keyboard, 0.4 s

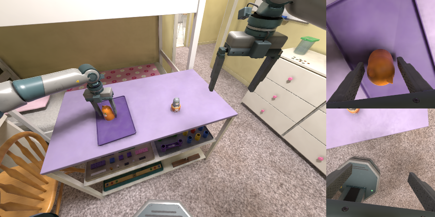R 238 264 352, 0 100 0, 100 0 -3, 128. L -326 553 489, 0 100 -1, 99 0 13, 75. Base. Camera 1356, 0 73 69, 100 0 0

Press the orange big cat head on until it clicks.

L> f1
